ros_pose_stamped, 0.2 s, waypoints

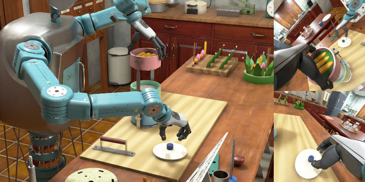R 590 -239 87, -17 34 -93, 89 45 0, 40, tips 15 19 124, 21 74 125, 4 74 125. L 446 13 298, -7 2 -100, -97 22 7, 96, tips 15 14 120, 22 -116 116, 4 -115 119. Base. Camera 726 -1499 749, -19 91 -36, 98 20 0
right_pose: {position: {x: 0.5897, y: -0.2386, z: 0.0873}, orientation: {x: -0.517, y: -0.835, z: -0.101, w: 0.163}}
right_gripper: {position: 0.0401}
right_thumb: {thumb_x: 0.0151, thumb_y: 0.0191, thumb_z: 0.1243}
right_index: {index_x: 0.0212, index_y: 0.0743, index_z: 0.1252}
right_middle: {middle_x: 0.0043, middle_y: 0.0741, middle_z: 0.1251}
left_pose: {position: {x: 0.4457, y: 0.0133, z: 0.2976}, orientation: {x: 0.622, y: -0.782, z: -0.028, w: 0.021}}
left_gripper: {position: 0.0960}
left_thumb: {thumb_x: 0.0154, thumb_y: 0.0144, thumb_z: 0.1203}
left_index: {index_x: 0.0215, index_y: -0.1165, index_z: 0.1162}
left_middle: {middle_x: 0.0038, middle_y: -0.1154, middle_z: 0.1192}
base: {forward: 0.0000, left: 0.0000, turn_left: 0.000}

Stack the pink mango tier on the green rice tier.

right_pose: {position: {x: 0.5898, y: -0.2386, z: 0.0873}, orientation: {x: -0.517, y: -0.835, z: -0.100, w: 0.163}}
right_gripper: {position: 0.0395}
right_thumb: {thumb_x: 0.0153, thumb_y: 0.0192, thumb_z: 0.1244}
right_index: {index_x: 0.0212, index_y: 0.0743, index_z: 0.1255}
right_middle: {middle_x: 0.0044, middle_y: 0.0746, middle_z: 0.1251}
left_pose: {position: {x: 0.4462, y: 0.0133, z: 0.2872}, orientation: {x: 0.621, y: -0.783, z: -0.028, w: 0.022}}
left_thumb: {thumb_x: 0.0151, thumb_y: 0.0017, thumb_z: 0.1244}
left_index: {index_x: 0.0206, index_y: -0.1092, index_z: 0.1190}
left_middle: {middle_x: 0.0041, middle_y: -0.1094, middle_z: 0.1203}
base: {forward: -0.0005, left: 0.0000, turn_left: 0.000}
